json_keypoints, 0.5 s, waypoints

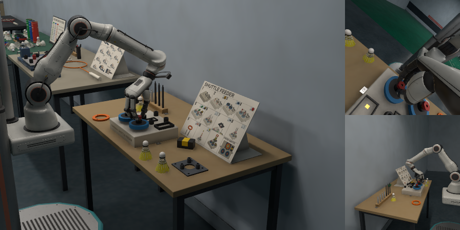R 497 -173 127, 0 0 -100, -99 -12 0, 18, tips 18 46 176, 34 85 177, 8 87 178, -14 61 79, -31 59 72. Base. Camera -409 -1990 875, 49 80 -35, 86 -52 0
{"arm": {"points": [496.8, -172.7, 246.8, 516.4, -170.7, 126.9, 478.2, -175.1, 126.7], "thumb": [18.2, 46.2, 175.9], "index": [34.4, 85.0, 177.4], "middle": [7.7, 86.8, 177.7], "ring": [-14.2, 60.7, 79.4], "little": [-31.1, 59.2, 72.2]}, "base": [0.0, 0.0, 0.000]}

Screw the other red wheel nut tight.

{"arm": {"points": [495.0, -172.3, 245.9, 506.9, -176.0, 125.9, 484.9, -167.8, 125.8], "thumb": [27.5, 74.3, 165.8], "index": [31.4, 72.0, 173.0], "middle": [8.3, 70.4, 171.3], "ring": [-14.7, 60.5, 79.8], "little": [-30.4, 58.7, 72.7]}, "base": [0.0, 0.1, 0.000]}
